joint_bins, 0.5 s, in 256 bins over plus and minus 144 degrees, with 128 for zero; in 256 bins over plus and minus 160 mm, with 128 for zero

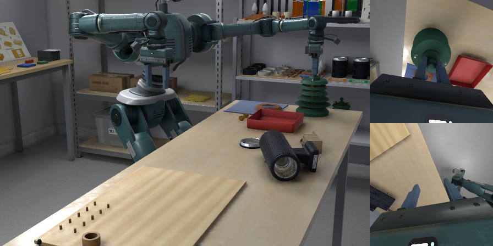R joints 131 67 -124 94 -75 94 103, 442 -408 989, 0 0 -100, -99 -17 0, 61. L joints 96 55 -89 69 91 -96 -143, 538 423 941, 2 0 -100, 39 -92 1, 23. Torso joints 315. Base. Camera 1691 -1504 1311, -69 67 -27, 70 71 -1

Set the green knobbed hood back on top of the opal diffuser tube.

128 128 128 128 128 128 128 141 128 128 128 128 128 128 127 3 128 128 128 128
